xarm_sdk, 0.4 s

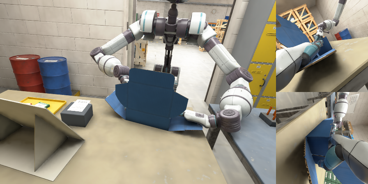R 720 -117 47, 79 1 -61, -1 100 1, 17, tips 22 39 153, 29 77 154, 6 76 154. L 707 164 -18, -8 -51 -86, 2 86 -51, 36, tips 72 -128 91, 38 -178 119, 6 -190 125. Base. Camera 1394 99 498, -87 -23 -44, -28 96 6
right.set_servo_cartesian([720.5, -117.1, 47.3, 179.2, 52.3, 179.7])
right.set_gripper_position(124)
right.move_thumb(21.7, 38.8, 152.8)
right.move_index(29.2, 76.8, 154.4)
right.move_middle(5.6, 76.4, 154.2)
left.set_servo_cartesian([706.9, 163.9, -18.4, -149.4, -3.1, 176.6])
left.set_gripper_position(256)
left.move_thumb(72.3, -128.0, 91.5)
left.move_index(37.7, -178.1, 118.6)
left.move_middle(6.0, -190.3, 124.9)
base.move(0.0, 0.0, 0.0)

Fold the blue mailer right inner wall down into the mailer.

right.set_servo_cartesian([707.9, -121.8, 85.8, 178.3, 50.7, 179.2])
right.set_gripper_position(174)
right.move_thumb(21.7, 36.5, 153.1)
right.move_index(29.6, 79.6, 154.3)
right.move_middle(6.0, 79.9, 154.1)
left.set_servo_cartesian([708.1, 165.0, -31.5, -151.7, -5.6, 177.5])
left.set_gripper_position(147)
left.move_thumb(72.3, -128.1, 91.4)
left.move_index(39.6, -174.8, 122.6)
left.move_middle(-2.8, -181.3, 134.8)
base.move(0.0, 0.1, 0.0)
